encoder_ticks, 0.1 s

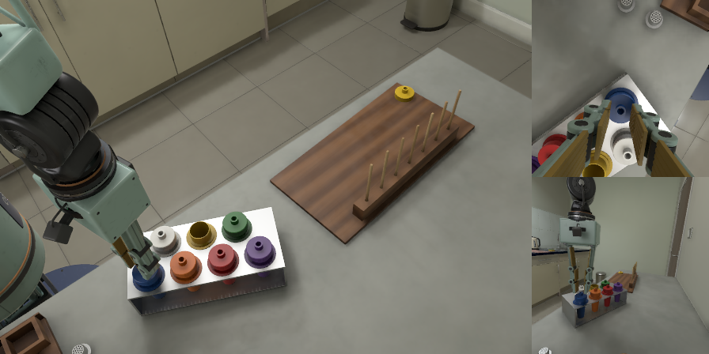R joints 63 30 142 0 8 -73, 247 -425 945, 0 0 -100, -17 99 0, 29. Torso joints 173. Base. Camera 174 -884 1633, 39 48 -79, 70 -71 -9
2765,2388,3659,2054,2143,1215,29,173,0,0,2048

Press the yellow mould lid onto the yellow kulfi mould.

2725,2375,3629,2049,2187,1259,29,173,0,0,2048
